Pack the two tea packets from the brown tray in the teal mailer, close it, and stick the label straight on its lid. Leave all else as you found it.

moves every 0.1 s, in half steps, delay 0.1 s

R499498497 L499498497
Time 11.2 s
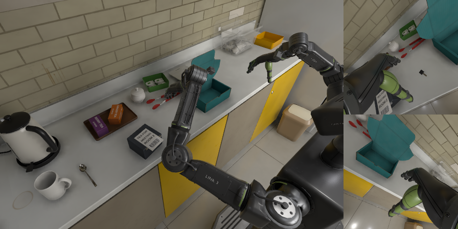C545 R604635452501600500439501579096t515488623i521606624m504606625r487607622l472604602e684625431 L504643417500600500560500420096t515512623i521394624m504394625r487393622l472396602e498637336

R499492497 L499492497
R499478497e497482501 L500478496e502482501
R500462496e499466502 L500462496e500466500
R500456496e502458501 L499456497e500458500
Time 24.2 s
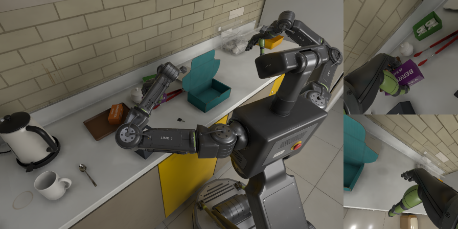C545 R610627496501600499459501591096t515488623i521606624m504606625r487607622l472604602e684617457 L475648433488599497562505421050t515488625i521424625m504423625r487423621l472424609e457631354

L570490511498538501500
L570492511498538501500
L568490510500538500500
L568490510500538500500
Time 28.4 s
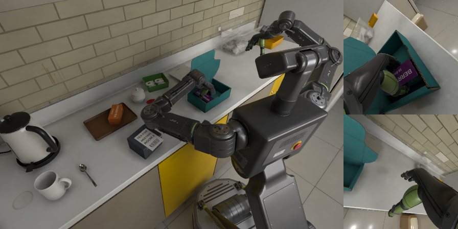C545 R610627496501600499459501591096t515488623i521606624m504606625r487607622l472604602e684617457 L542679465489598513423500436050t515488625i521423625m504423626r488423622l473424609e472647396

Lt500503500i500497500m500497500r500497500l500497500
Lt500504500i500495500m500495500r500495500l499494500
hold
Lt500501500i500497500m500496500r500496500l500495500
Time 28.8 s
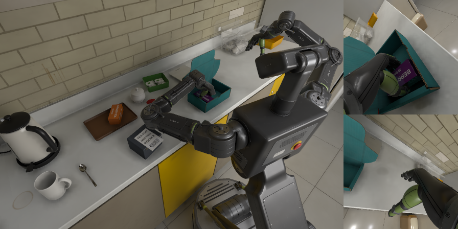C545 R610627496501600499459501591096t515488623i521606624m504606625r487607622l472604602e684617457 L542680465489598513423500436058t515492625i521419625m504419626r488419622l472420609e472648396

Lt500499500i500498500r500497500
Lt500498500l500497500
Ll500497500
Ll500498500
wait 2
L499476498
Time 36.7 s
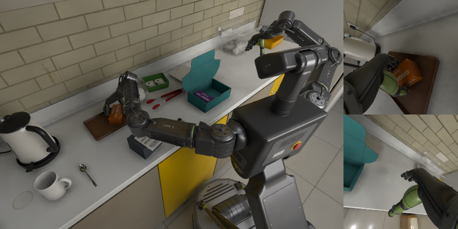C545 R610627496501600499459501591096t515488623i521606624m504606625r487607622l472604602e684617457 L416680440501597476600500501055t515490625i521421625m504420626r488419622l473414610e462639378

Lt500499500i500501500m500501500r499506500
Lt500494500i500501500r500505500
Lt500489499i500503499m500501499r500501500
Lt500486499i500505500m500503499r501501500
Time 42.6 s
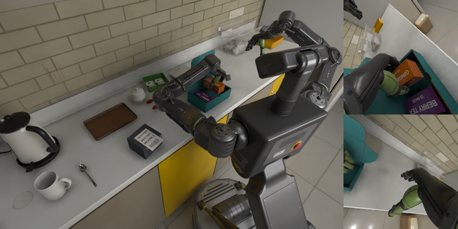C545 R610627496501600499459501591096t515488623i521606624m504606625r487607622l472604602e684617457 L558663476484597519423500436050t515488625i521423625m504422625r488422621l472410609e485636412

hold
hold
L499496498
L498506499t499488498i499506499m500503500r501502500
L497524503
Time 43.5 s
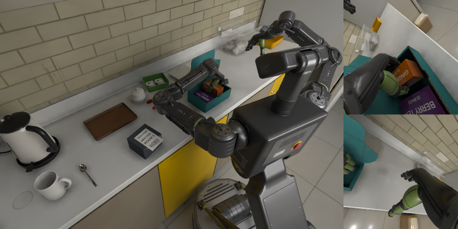C545 R610627496501600499459501591096t515488623i521606624m504606625r487607622l472604602e684617457 L557671477485597519423500437050t515488624i520423625m504422625r488422622l472410609e485641411

L499532498
L499524498
L499516498t500494500i500503500m500502500r500501500e497504497
L499508498t500499500i500501500m500501500r500501500
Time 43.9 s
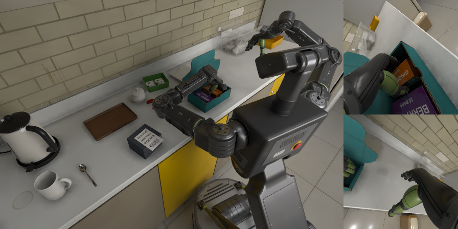C545 R610627496501600499459501591096t515488623i521606624m504606625r487607622l472604602e684617457 L557679477485597519423500437050t515488624i520423625m504422625r488422622l472410609e484646410

Lt500502500i500498500m500498500r500498500l500498499
Lt500504500i500496500m500495500r500495500l500496498
Lm500496500l500498499
Ll500501500
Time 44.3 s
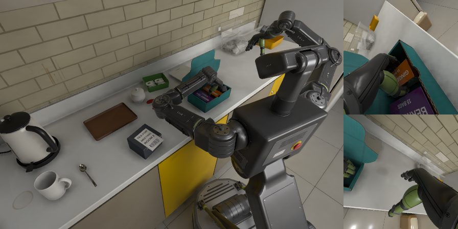C545 R610627496501600499459501591096t515488623i521606624m504606625r487607622l472604602e684617457 L557680477485597519423501437055t515490624i520421625m504420626r488420622l473410609e484646410

Li500499500l499503500
hold
Ll499500500
Ll499497499
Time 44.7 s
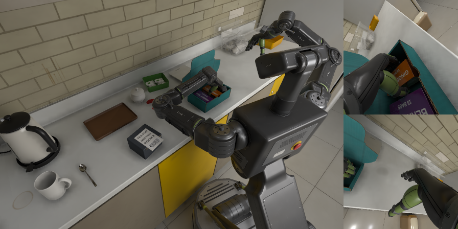C545 R610627496501600499459501591096t515488623i521606624m504606625r487607622l472604602e684617457 L557680477485597519423501437059t515492624i521419625m504418626r488417622l473416611e484646410

Ll500498499
hold
Ll499497499
R492496498t500505501i500495501m500495500r500495500l500497502 L499486498
R479492502502500501500 L499466498
R460486507504500501500t500505501i500493501m500495500r500495500l500497502 L499444498t500499500i500498500m500498500r500498500
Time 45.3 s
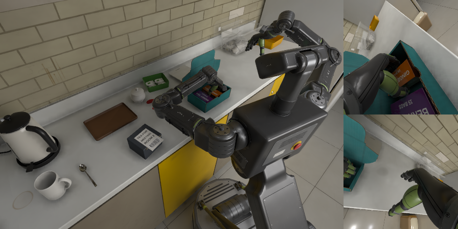C545 R609626496501600499459501591096t515491624i521602625m504604625r488604622l472603603e683617458 L557678477485597519423501437059t515492624i521418625m504418626r488417622l473418611e484645410

R440480511506500502500t500506500i500495500m500495500r500495500l500496502 L497428495500498500500t500498500
R423474514508500502500t500506500i500495500m500495500r500495500 L494432492501492496500t500487500i500512500m500512500r499512500l499503498
R409470516509500505500t500505500i500496500m500495500r500495500l500497501e431466527 L490454484502480488500t500487500i500512500m500512500r499512500
R403468517509500505500t500505500i500495500m500495500r500495500 L488476478503472484500t500488500i500512500m500513499r500512500l499504498
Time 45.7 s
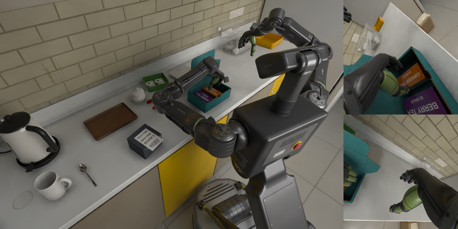C545 R596622500499600504459496591083t515498624i521595625m504597625r488597622l472598605e674613463 L556665477486597519425502433047t515485624i521423625m504423626r488422622l473420611e484639411

R403468517509500505500t500506500i500495500m500495500r500495500 L487486473503470482500t500490500r500506500l500508499
R402470518509500505500t500506500i500496500m500495500r500495500l501491504 L487490473503470482500t500497500i500505500m500505500r500505500l500510500
R402468518509500505500t500505500i500495500m500495500r500495500l501485504 L487490475503468482500t500497500l500505500
R404468519509500505500t500505500i500495500m500495500r500495500l501487503 L489492476503468482500i500501500m501500500l500503500
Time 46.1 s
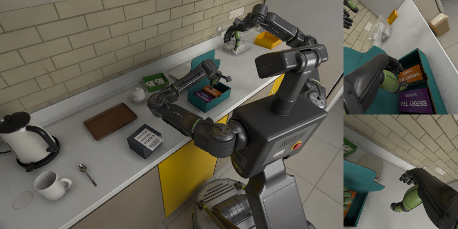C545 R575616505496599509459490591071t515505624i521590625m504591625r488591622l472593608e657606467 L554662472495598519443513419028t515475624i521433625m504433625r487432622l472429609e480639406

R402468518511500505500t500505500i500496500m500495500r500495500l500495500 L489492476503468482500t500494499i500503500m500501500
R402470519511500503500t500505500i500495500m500495500r500495500l500497499 L487492475503470484500t500499500i500501500m500501500
R403470517510500503500t500504500i500495500m500495500r500495500l500496500 L487490475503470484500t500495499i500503499m500503499
R405468517509500505500t500505500i500495500m500495500r500495500l500495500 L487490475501468482500t500501500i501499500m501500500e486504483
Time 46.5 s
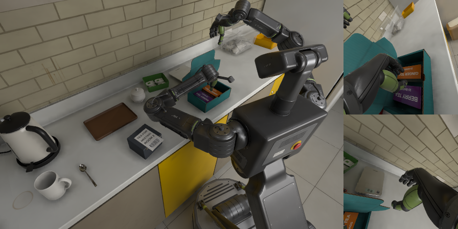C545 R554610510493599516459483590059t515510624i521583625m504585625r488585622l473582609e637601468 L551661467503598521466521408023t515472624i520435625m504434625r487433622l472431609e476642402

R404468519511500505500t500504500i500495500m500495500r500495500l500495500 L486492477501468482500m500499500
R406470520511500505500t500504500i500495500m500495500r500495500l500496500 L486492477503470482500
R409472518509500505500t500504500i500495500m500495500r500495500l500495500 L488492478503470482500i500499500
R419474517509500505500t500504500i500495500m500495500r500495500l500495500 L488494478503468484500
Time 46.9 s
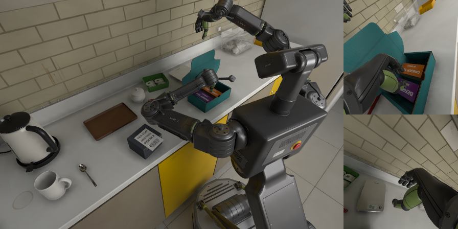C545 R533604514490597522460476588048t515515624i521577626m504579625r488579622l473576609e617597463 L549659462511596524491525404024t515473624i521434625m504433625r487433622l472431609e474643399

R438478512507500504500t500504500i500495500m500495500r500495500l500495500 L488494478503468484500
R462484509505502504500t500504500i500495500m500495500r500495500l500495500 L488494478501470482500
R477490506t500504500i500495500m500495500r500495500l500495500 L490494478501470482500
R491494502t500504500i500495500m500495500r500495500l500495500 L489494480503470484500
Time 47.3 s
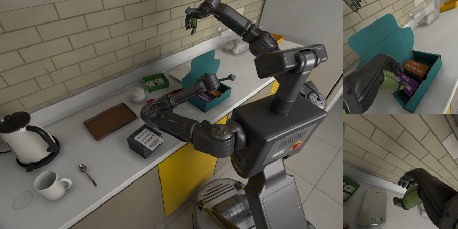C545 R520600517489596526461472588037t515520624i521571626m504572625r488572622l473569609e598595453 L545658458518594529517526405024t515473624i521434625m504433625r487433622l472431609e473646397

R500496500t500504500i500494500m500495500r500495500l500495500 L491494481502472486500
Rt500504500i500494500m500495500r500495500l500495500 L494496484502478488500
Rt500504500i500494500m500495500r500495500l500495500 L497498489500484492500e501498502
R502498499502500501500t500505500i500494500m500495500r500495500l500495500e501496496 L498498493500490494500
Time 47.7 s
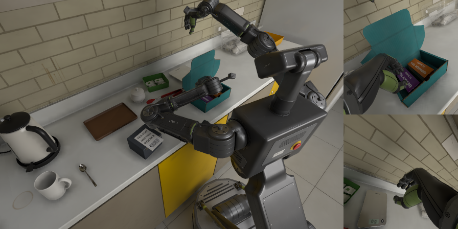C545 R519600518489596526461471588025t515525624i521564626m504566625r488566622l473563609e595595451 L543658455522591534537525410024t515473624i521434625m504433625r487433622l472431609e473648397

R503496497t500505500i500494500m500495500r500495500l500495500e504494499 L499498496501496498500
Rt500505500i500494500m500495500r500495500l500495500
Rt500505500i500494500m500495500r500495500l500495500
Rt500505500i500494500m500495500r500495500l500495500
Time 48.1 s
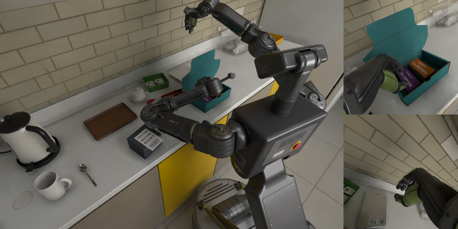C545 R519599518488596527461471587013t515530624i521557626m504560625r488560622l472557609e595594450 L543658454522591535540524412024t515473624i521434625m504433625r487433622l472431609e473647397

Rt499505500i500495500m500495500r500495500l500497500
Rt499505500m500495500r500495500
R507498496t500505500m500495500r500495500 L506498500
Rt500505500m500496500
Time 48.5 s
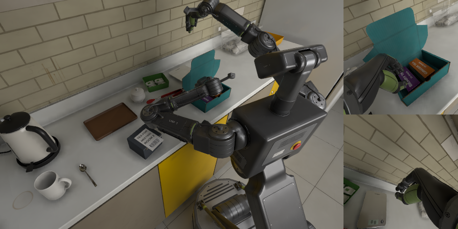C545 R519600518488596527461471587001t515536624i521551626m504554626r488554622l472553609e595594450 L543658454522591535540524412024t515473624i521434625m504433625r487433622l472431609e473647397

Rt500505500
Rt500503499i500498499m500499499
Rt501514495i499492497m500496498
Rt503525488i499486493m500493496
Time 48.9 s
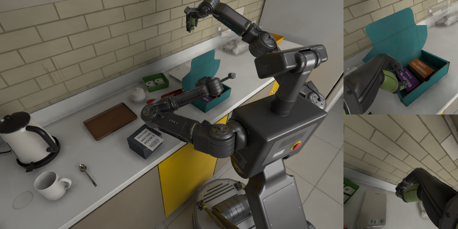C545 R520600517488596527461471587000t515540624i521551626m504550625r488551622l472553609e596594451 L543658454522591535540524412024t515473624i521434625m504433625r487433622l472431609e473647397

Rt503522490i499487494m500494497
Rt502512496i499492497m500497499 B496496504
Rt501501499i499498499m501500500 B489487511
Rt501499500i499498499 L507496496 B480476521
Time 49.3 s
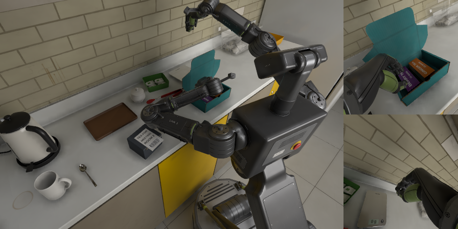C545 R519600517489596527460471587000t514544623i522551626m504549625r488551622l472553609e597594451 L543658454522591535541524412024t515473624i521434625m504433625r487433622l472431609e474647396

Ri500498499 B472467529
B466459535
Rt500502499 B462454540
B461452542
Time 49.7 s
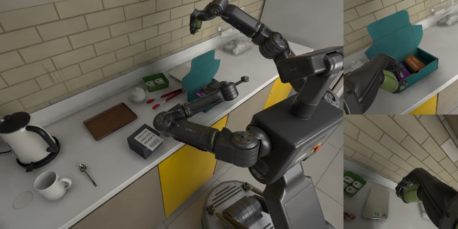C545 R526599504486596526453471583000t515541623i522551625m505549625r488551622l472553609e608594448 L556657444519591537548525416024t515473624i521434625m504433625r487433622l472431609e489647384

B462453541
B465456538
B469462533
B476470526
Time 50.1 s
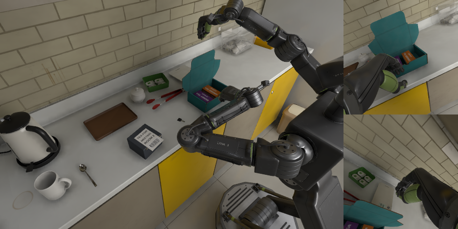C545 R534599489483596524443471577000t515541623i522551625m505549625r488551622l472553609e621594442 L571657433514591539558525422024t515473624i521434625m504433625r487433622l472431609e512647364

B483480518
Ri499497499 B492491509
hold
hold
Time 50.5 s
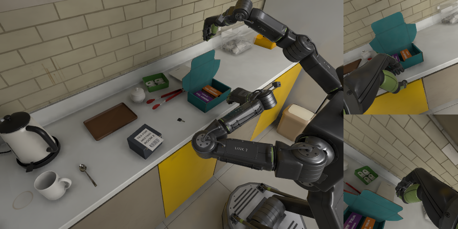C545 R539599485481596523440471574000t515541623i521551625m505549625r488551622l472553609e628594440 L578657430512591540562525425024t515473624i521434625m504433625r487433622l472431609e524647356

hold
hold
hold
hold
